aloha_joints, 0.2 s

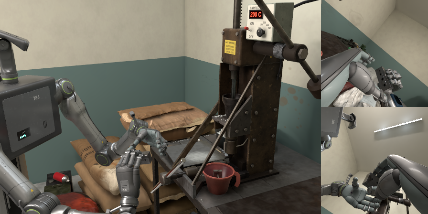R joints 41 1 55 141 -93 -103, 638 13 276, -11 98 18, -25 -20 95, 33, tips 18 27 148, 24 78 149, 4 77 149, -15 77 145, -32 74 129. L joints 22 14 117 58 -55 50, 647 90 290, 12 -98 -17, -98 -9 -19, 114, tips 18 12 147, 25 -123 149, 5 -124 149, -15 -124 145, -33 -123 122. Torso joints 651. Camera 1165 -909 817, -39 87 -30, 92 40 -3
[0.383, 0.238, 2.037, 1.021, -0.953, 0.868, 1.00, 0.018, 0.012, 0.147, 0.025, -0.123, 0.149, 0.005, -0.124, 0.149, -0.015, -0.124, 0.145, -0.033, -0.123, 0.122, 0.721, 0.017, 0.961, 2.461, -1.625, -1.803, 0.29, 0.018, 0.027, 0.148, 0.024, 0.078, 0.149, 0.004, 0.077, 0.149, -0.015, 0.077, 0.145, -0.032, 0.074, 0.129, 0.651]

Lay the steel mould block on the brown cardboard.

[0.384, 0.152, 2.040, 0.942, -0.972, 0.854, 0.99, 0.018, 0.011, 0.148, 0.025, -0.122, 0.149, 0.005, -0.122, 0.149, -0.015, -0.123, 0.145, -0.033, -0.121, 0.123, 0.721, 0.017, 0.964, 2.463, -1.626, -1.805, 0.16, 0.018, 0.074, 0.128, 0.023, 0.054, 0.140, 0.005, 0.068, 0.145, -0.015, 0.072, 0.143, -0.032, 0.074, 0.129, 0.651]
